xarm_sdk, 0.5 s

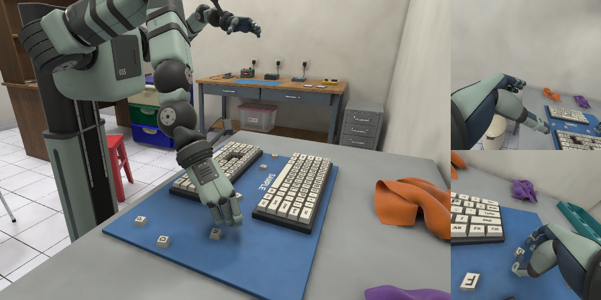R 541 -383 20, 28 18 -94, 55 -84 1, 15, tips 14 20 90, 14 59 92, 5 37 63, -8 34 56. L 446 223 343, 22 -88 -42, -98 -20 -9, 81, tips 13 10 103, 18 -89 104, 3 -89 105, -11 -90 102. Base. Camera 620 -776 311, -21 90 -37, 97 23 0
right.set_servo_cartesian([541.0, -383.4, 20.5, 179.6, -19.4, 33.3])
right.set_gripper_position(157)
right.move_thumb(13.7, 20.1, 90.3)
right.move_index(14.4, 58.6, 91.8)
right.move_middle(5.2, 36.7, 62.6)
right.move_ring(-8.4, 33.8, 55.6)
left.set_servo_cartesian([446.2, 222.9, 343.1, -167.3, -64.4, -89.9])
left.set_gripper_position(850)
left.move_thumb(12.6, 10.3, 103.3)
left.move_index(17.8, -89.0, 104.3)
left.move_middle(3.4, -89.5, 105.3)
left.move_ring(-10.6, -90.1, 102.1)
base.move(0.0, 0.0, 0.0)

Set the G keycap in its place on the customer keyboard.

right.set_servo_cartesian([541.5, -383.7, 12.9, 179.5, -19.5, 33.3])
right.set_gripper_position(131)
right.move_thumb(14.7, 23.1, 90.3)
right.move_index(14.4, 55.1, 91.8)
right.move_middle(5.2, 36.8, 62.6)
right.move_ring(-8.6, 33.8, 56.2)
left.set_servo_cartesian([446.0, 223.0, 343.1, -167.1, -64.3, -90.1])
